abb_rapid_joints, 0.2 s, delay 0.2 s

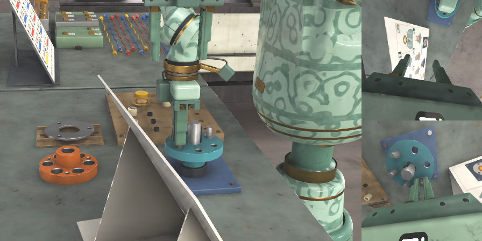R joints 83 -21 -100 64 -126 96 56, 366 182 80, 0 1 -100, -3 100 1, 11. L joints 107 73 -85 104 150 -130 -8, 411 385 303, -1 -9 -100, -100 -1 1, 59. Torso joints 398. Base. Camera 565 1196 515, -18 -91 -36, -98 18 4
T_ROB_R: MoveAbsJ [83.5,-21.4,-100.1,64.1,-125.6,95.7,56.5], vmax, fine, tool0;
T_ROB_R: g_MoveTo 10.6;
T_ROB_L: MoveAbsJ [107.1,72.5,-84.8,104.5,149.8,-129.6,-7.9], vmax, fine, tool0;
T_ROB_L: g_MoveTo 59.3;
Set_torso [398.3];
Set_base [0.0,0.0,0.0];

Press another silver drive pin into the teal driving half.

T_ROB_R: MoveAbsJ [82.2,-21.9,-100.8,62.7,-125.9,94.6,56.2], vmax, fine, tool0;
T_ROB_R: g_MoveTo 0.0;
T_ROB_L: MoveAbsJ [107.1,72.4,-84.7,104.2,149.8,-129.7,-8.1], vmax, fine, tool0;
